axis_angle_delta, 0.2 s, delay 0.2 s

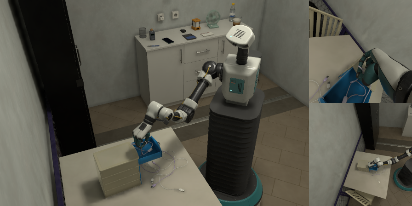R 667 -371 277, 15 -6 -99, 93 -32 16, 0, tips 19 38 106, 21 50 108, 6 45 64, -10 42 57, -22 41 52. Camera 1717 260 1415, -73 -37 -57, -42 90 -5

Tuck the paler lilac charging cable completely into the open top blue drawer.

position: -1.5 -0.7 1.3; rotation: 0.01 -0.04 1.00 11.8; thumb: 0.0 0.4 -0.2; index: -0.1 -0.5 -0.3; middle: 0.0 0.0 0.0; ring: 0.0 0.0 0.0; little: 0.1 -0.1 0.0
